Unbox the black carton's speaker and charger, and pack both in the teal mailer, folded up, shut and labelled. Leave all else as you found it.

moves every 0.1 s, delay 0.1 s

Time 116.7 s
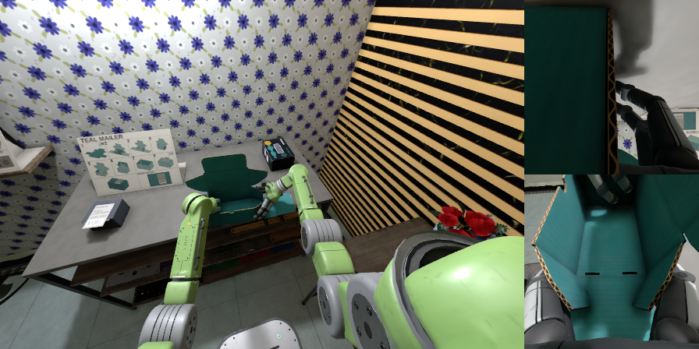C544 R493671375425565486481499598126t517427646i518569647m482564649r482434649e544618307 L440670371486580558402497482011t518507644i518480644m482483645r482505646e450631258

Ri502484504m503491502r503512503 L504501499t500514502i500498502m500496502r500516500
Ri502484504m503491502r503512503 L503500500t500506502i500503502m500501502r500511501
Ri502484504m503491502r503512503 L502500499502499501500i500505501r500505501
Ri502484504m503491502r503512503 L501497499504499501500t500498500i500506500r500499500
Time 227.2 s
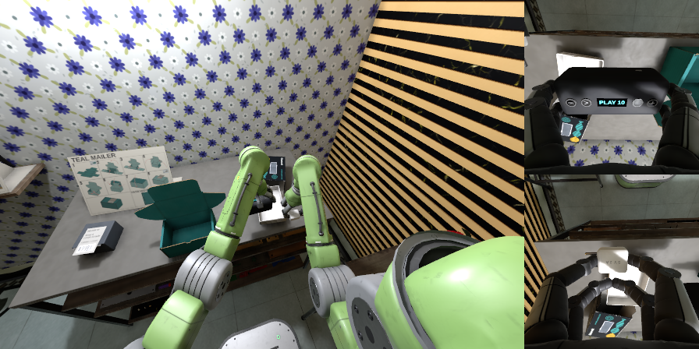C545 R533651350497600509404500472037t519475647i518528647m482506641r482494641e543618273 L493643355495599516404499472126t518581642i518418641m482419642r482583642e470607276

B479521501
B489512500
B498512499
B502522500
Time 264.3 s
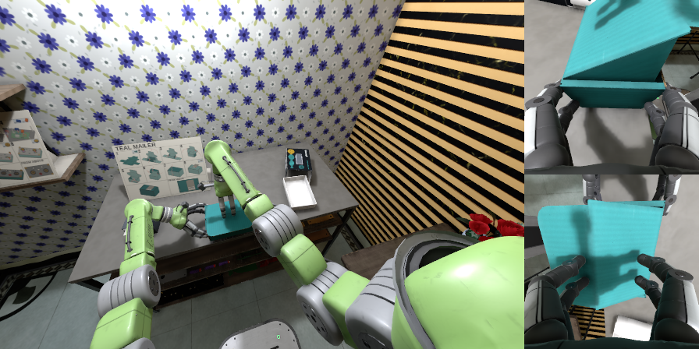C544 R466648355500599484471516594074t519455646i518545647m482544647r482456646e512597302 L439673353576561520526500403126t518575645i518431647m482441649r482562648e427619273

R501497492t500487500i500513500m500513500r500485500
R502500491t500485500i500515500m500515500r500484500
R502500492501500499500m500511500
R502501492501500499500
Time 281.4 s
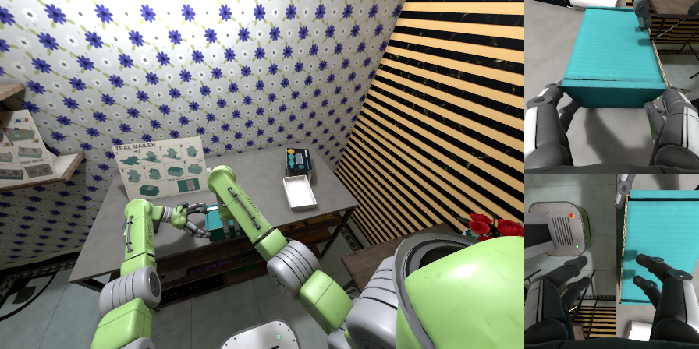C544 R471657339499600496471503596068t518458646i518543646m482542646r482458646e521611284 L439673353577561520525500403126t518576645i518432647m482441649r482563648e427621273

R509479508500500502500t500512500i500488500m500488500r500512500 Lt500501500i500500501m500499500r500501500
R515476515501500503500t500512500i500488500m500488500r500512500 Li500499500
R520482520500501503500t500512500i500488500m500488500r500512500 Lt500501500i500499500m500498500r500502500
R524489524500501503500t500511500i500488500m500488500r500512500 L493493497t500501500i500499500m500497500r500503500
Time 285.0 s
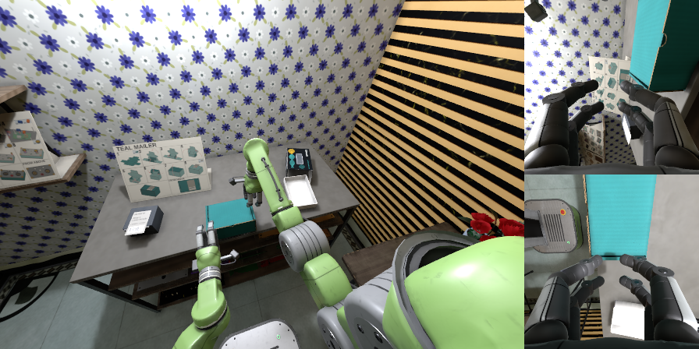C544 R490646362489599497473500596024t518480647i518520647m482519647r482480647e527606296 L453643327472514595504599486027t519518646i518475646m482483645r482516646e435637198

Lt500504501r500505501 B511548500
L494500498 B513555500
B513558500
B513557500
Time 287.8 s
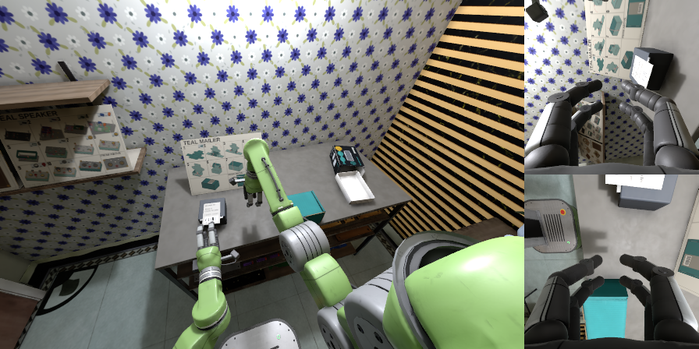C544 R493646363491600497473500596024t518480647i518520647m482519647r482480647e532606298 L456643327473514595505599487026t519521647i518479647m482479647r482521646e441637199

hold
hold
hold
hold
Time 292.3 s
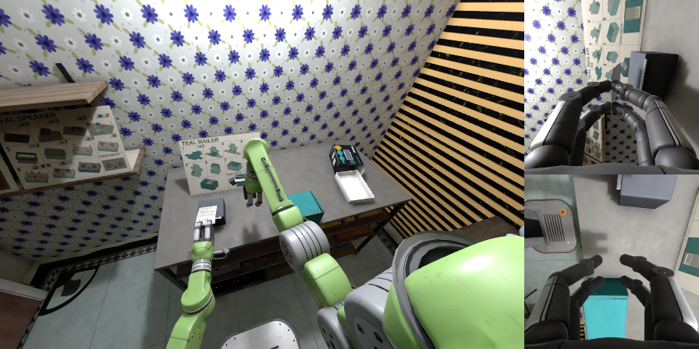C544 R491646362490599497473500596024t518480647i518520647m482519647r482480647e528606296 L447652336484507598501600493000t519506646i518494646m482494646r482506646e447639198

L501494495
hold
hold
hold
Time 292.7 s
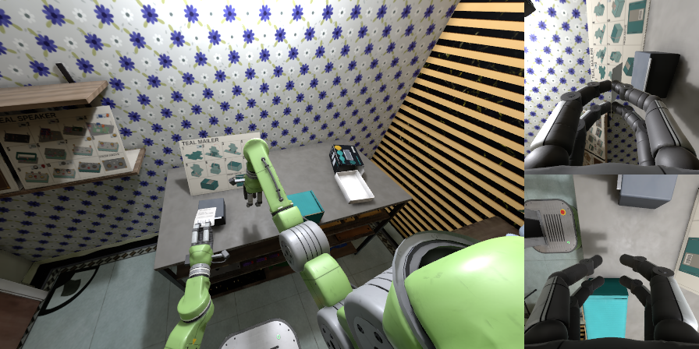C544 R491646362490599497473500596024t518480647i518520647m482519647r482480647e528606297 L448648333484507598501600493000t519506646i518494646m482494646r482506646e446637196

hold
B500498500
B499492500
B498482500
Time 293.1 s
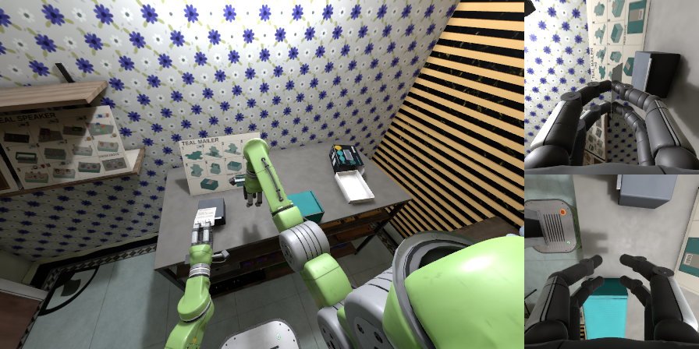C544 R491646362490599497473500596024t518480647i518520647m482519647r482480647e528606296 L448648333484507598501600493000t519506646i518494646m482494646r482506646e446637195

B496472500
B495463500
B494456500
B494449499
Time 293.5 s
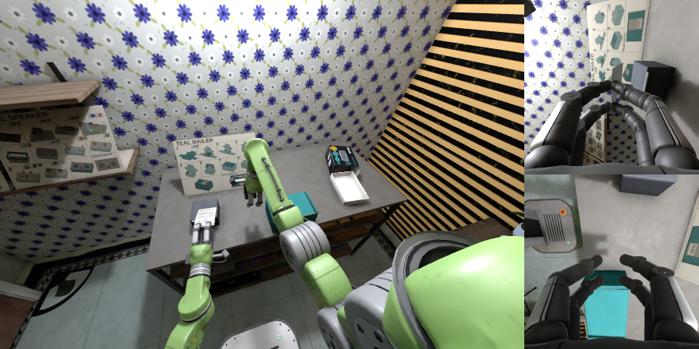C544 R492646362490599497473500596024t518480647i518520647m482519647r482480647e530606296 L449648333484507598501600493000t519506646i518494646m482494646r482506646e448637196

B493443499
L500500499 B492438500
B492436500
B492434499
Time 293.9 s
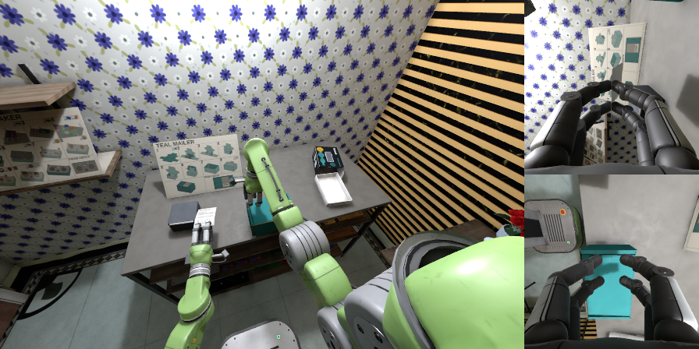C544 R491646362490599497473500596024t518480647i518520647m482519647r482480647e528606296 L448648333484507598501600493000t519506646i518494646m482494646r482506646e447637195

B491434499
B491435500
B492438500
B493441499
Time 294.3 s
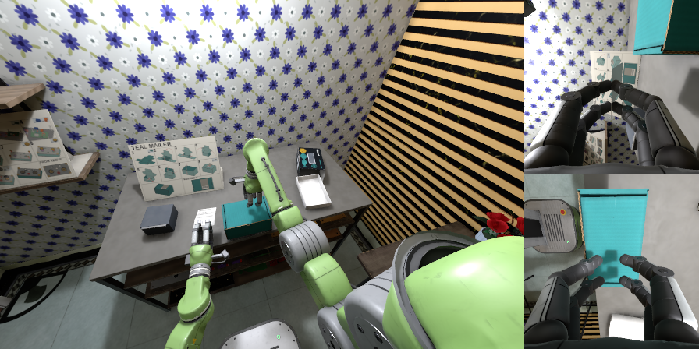C544 R491646362490599497473500596024t518480647i518520647m482519647r482480647e527606296 L448648333484507598501600493000t519506646i518494646m482494646r482506646e446637195

B493447499
B494454500
B495461500
B496469500
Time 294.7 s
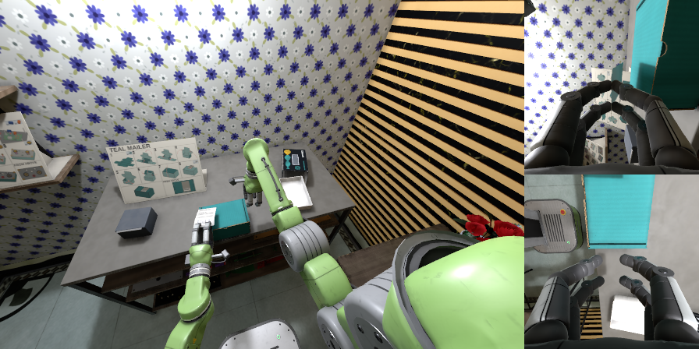C544 R490646362489599497473500596024t518480647i518520647m482519647r482480647e529606296 L447648333484507598501600493000t519506646i518494646m482494646r482506646e447637195

B497479500
B499488500
hold
Li500510496r500488494
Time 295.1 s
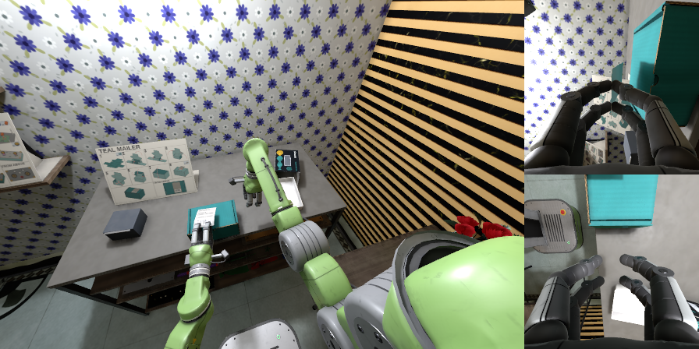C544 R490646362489599497473500596024t518480647i518520647m482519647r482480647e526606296 L447648333483507598501600493000t519506646i518494646m482494646r482506646e445637195

hold
hold
hold
hold
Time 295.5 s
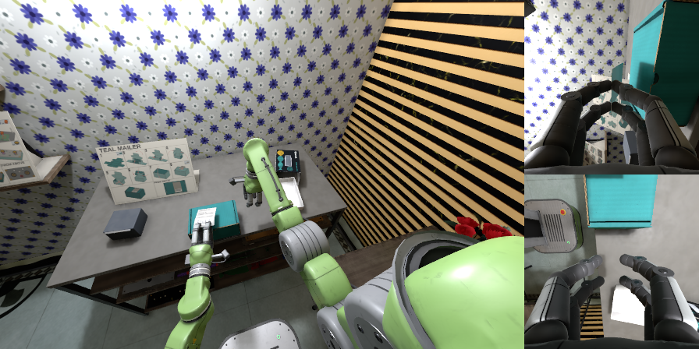C544 R491646362490599497473500596024t518480647i518520647m482519647r482480647e528606296 L448648333484507598501600493000t519506646i518494646m482494646r482506646e447637195

hold
hold
hold
L507499508500498500500
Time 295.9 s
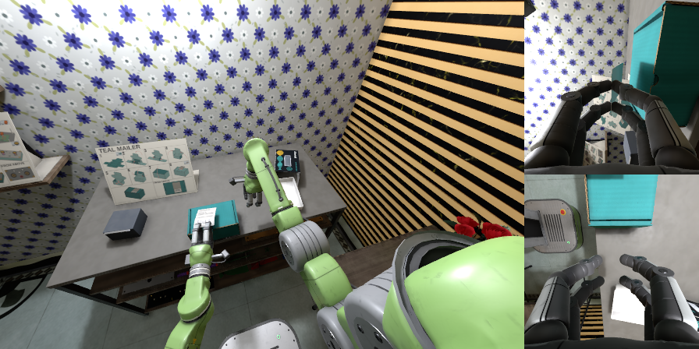C544 R491646362490599497473500596024t518480647i518520647m482519647r482480647e527606296 L448648333484507598501600493000t519506646i518494646m482494646r482506646e446637195

L515499517500496500500
L519500522500495500500
R498500500t500503500i500497500m500497500r500504500 L518504521500495500500
R483500501499500498500t500505500i500495500m500495500r500506500 L513514517500494500500
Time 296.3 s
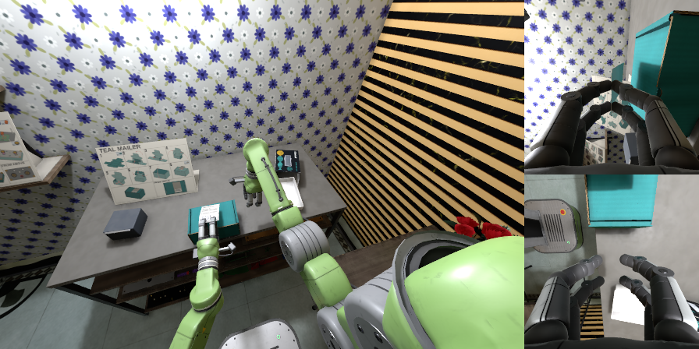C544 R491646362490599497473500596024t518480647i518520647m482519647r482480647e528606297 L453648339479507598501600493000t519506646i518494646m482494646r482506646e445640204

R467500501497500496500t500505500i500495500m500495500 L508523511499494500500
R458500501496499495500t500502499i500496499m500497499r500504499 L502520505496497499500
R457500502496499495500t500507497i500490496m500490496r500510496 L500512501493499498500
R457500502497500495500t500502500i500497499m500497499r500504499 L499505498489500496500
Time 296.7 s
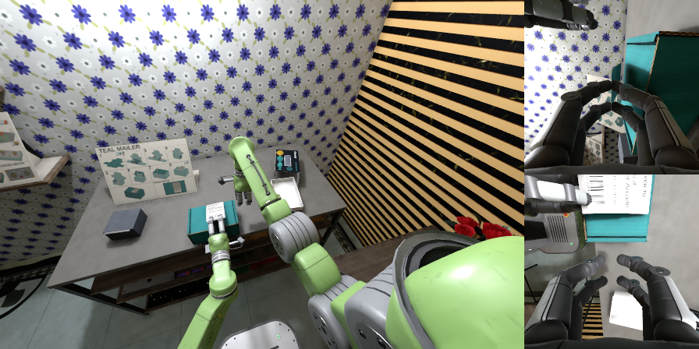C544 R479647363495600493472505596014t518485646i518515647m482515647r482486647e519601301 L456656344472509596502600492000t519506646i518494646m482494646r482506646e445644213

R457500502497500495500t500506498i500492497m500492497r500508497 L501501498486500496500
R458500501498499496500t500508497i500489495m500489495r500511495e466483518 L501499499485500496500
R459502502498499497500t500498501i500504502m500504502r500495502 L501500499484500495500
R466513500r500492503 L501501499484500495500
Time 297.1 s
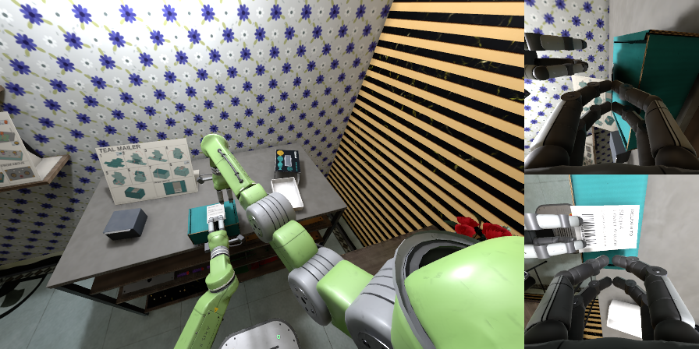C544 R462647364503599488472513595000t518491644i518506643m482507643r482494644e506593310 L456658344472527592508596474000t519506646i518494646m482494646r482506646e447641214

R475524499 L501501500485501495500
R487527498 L502500499491501497500
R496524499
R501520499 L502499499499500500500
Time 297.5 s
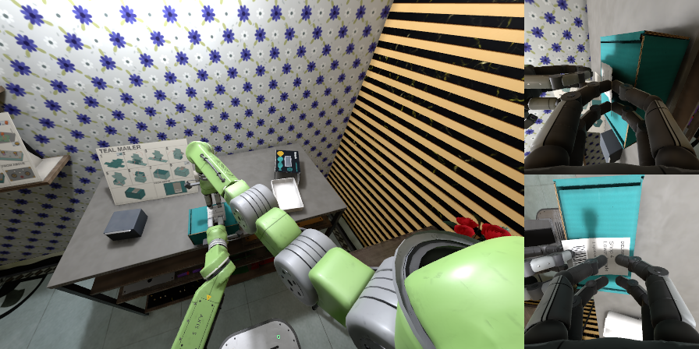C544 R451655364505599486472515595010t518487646i518513646m482513646r482487646e498591313 L456660344475546586513589456000t519506646i518494646m482494646r482506646e449639217

R502515499
R502513499
R501512499
R502511498e500508500
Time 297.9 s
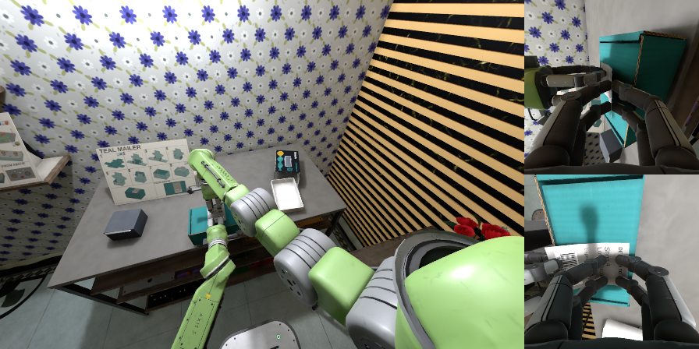C544 R450663364504599487472514595010t518486646i518512646m482512646r482486647e497594313 L456660344475547585513588455000t519506646i518494646m482494646r482506646e448639218

Ri500504502m500504502 L500500500499500500500t500494497i500508496m500508496r500491496
Ri500506503m500506503 L499498502493500498500t500498499i500503499m500503499r500497499
Ri500507504m500507504 L499496504486499496500t500501500i500499500m500499500r500501500
Ri500508504m500508504 L499496505482500495500t500502500i500499500m500499500
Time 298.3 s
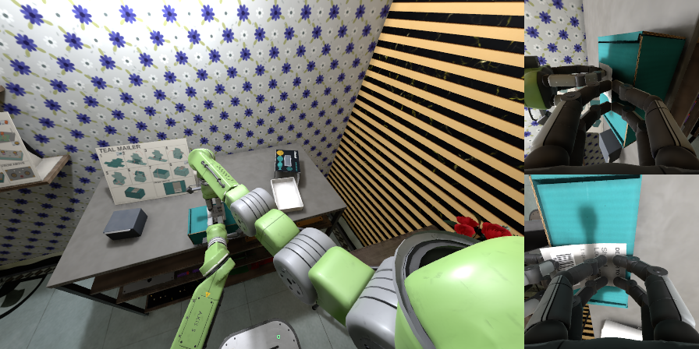C544 R450662365503599488472512595007t518486646i518510644m482510644r482486647e497594314 L456659345476550583514586452000t519506646i518493646m482494646r482506646e449639220

Ri500509504m500509504 L499497506481500494500t500502500i500498500m500498500r500502500
Ri500510504m500510505 L499497506481500494500t500503500i500497500m500497500r500503500
Ri500511505 L499496506483500495500t500506500i500494500m500494500r500507500
Ri500512505m500511505 L499497504489500497500t500510500i500493500m500493500r500510500
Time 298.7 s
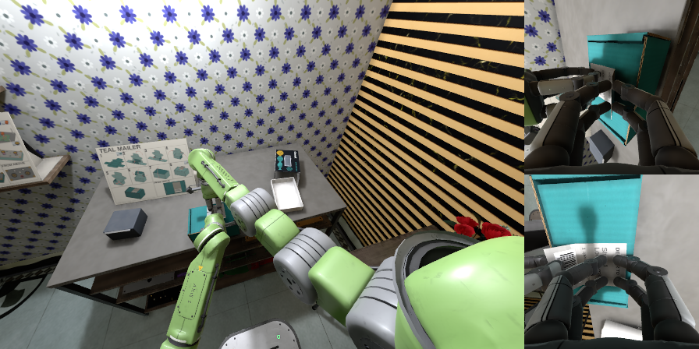C544 R450662365503599488472512595007t518486646i518510644m482510644r482486647e497594314 L455658346480572567520570431000t518508646i518492646m482492646r482508646e452635233

Ri500512505m500512505 L500499501t500510501m500494500r500510501
Ri500513505m500513505 L501500497t500508501r500509501
Ri500514505m500514506 L502499494i500498500
Ri500515506m500515506 L503498492t500501500i500501500m500501500r500501500
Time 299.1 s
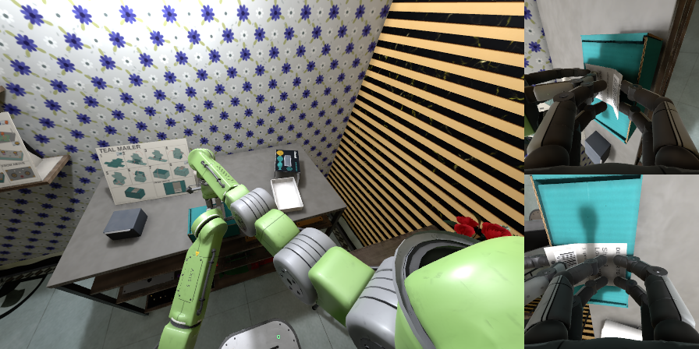C544 R450662365503599488472512595008t518486646i518510645m482510645r482486647e497594314 L455658347482578559522562425018t518519647i518485646m482485646r482518647e453633238

Ri500516506m500516506 L503497490t500494498i500507498m500506498r500493497
Ri500518506m500518507 L504496489t500490496i500512496m500511496r500487495
Ri500520506m500520507 L503495489t500490496i500513495m500512495r500486494
Ri500522507m500521507 L503496489499500500500t500501501i500494502m500494502r500501500
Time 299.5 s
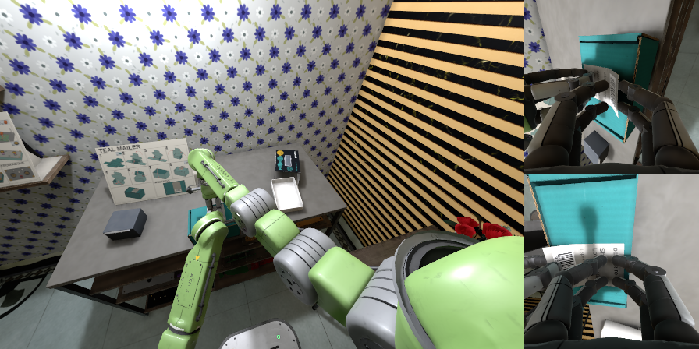C544 R450662364503599488472513595006t518486646i518508644m482508644r482486647e497594313 L456658344483578560522562425009t518515645i518490645m482490645r482515647e453633234

Ri500522507m500523507 L502496490r500506501
Ri500523507m500524507 L502496493r500508501
Ri500522506m500523506 Lr500504500
Ri500522505m500523505 L500501501r500501500
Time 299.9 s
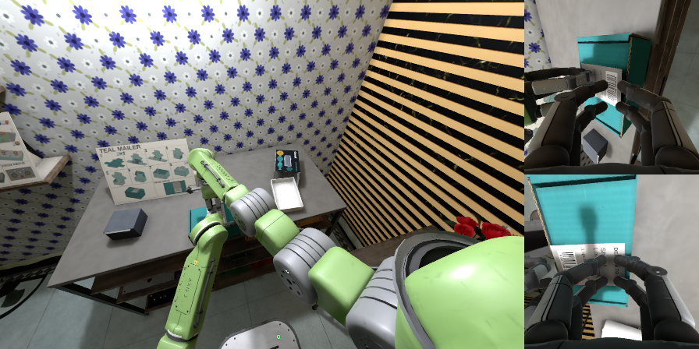C544 R449662365503599488472513595009t518486646i518512646m482511646r482486647e497594314 L457657341483579559522562425014t518515646i518486646m482485646r482515647e452633233

Ri500521505m500522505
Rm500522505
hold
L499501502
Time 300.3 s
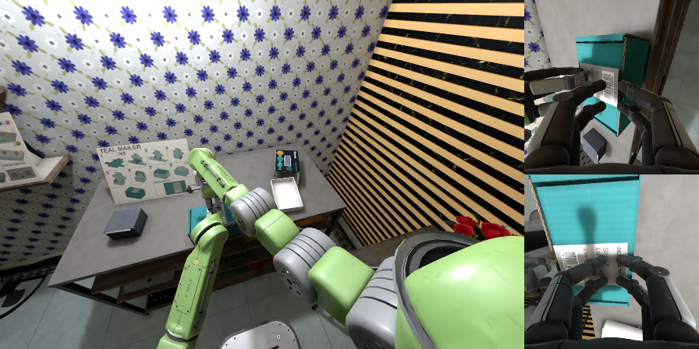C544 R449661365503599488472512595012t518486646i518515647m482514647r482486647e497594314 L457657341483579559522562424016t518516646i518484647m482484647r482517647e452633234

L499502504
hold
hold
Ri500518504 L500501502
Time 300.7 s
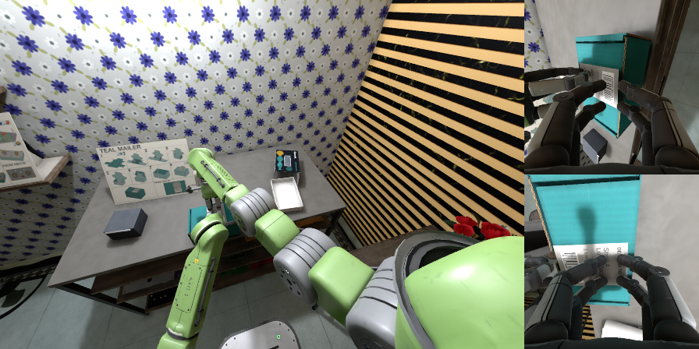C544 R449661365503599488472512595013t518486646i518515647m482515647r482486647e497594315 L457657342483579559522562424016t518516646i518484647m482484647r482517647e452633234

hold
Ri500517504
R503509498 L498496493501500500500
R503501498 L496487479504500501500
R504497494501500500500i500515504m500518504 L492482470506500502500
